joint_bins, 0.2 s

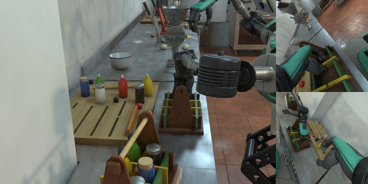R joints 99 64 -46 121 -73 87 -167, 385 -148 311, 5 5 -100, 63 77 7, 40, tips 15 19 124, 24 74 125, 6 75 125, -10 40 67, -21 39 60. L joints 119 61 -111 130 105 -40 -15, 384 56 84, 4 -8 -100, -22 97 -8, 20, tips 16 -29 125, 24 -64 125, 7 -64 125, -10 -42 58, -22 -41 53. Torso joints 230. Base. Camera 109 1164 549, 37 -85 -36, -92 -39 -3

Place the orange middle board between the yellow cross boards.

128 128 128 128 128 128 128 107 128 128 128 128 128 128 128 128 128 128 128 128 128 128 128 138 135 128 131 115 123 155 68 128 128 128 128 128 128 127 128 128 128 128 131 128 128 128 128 128 128 128
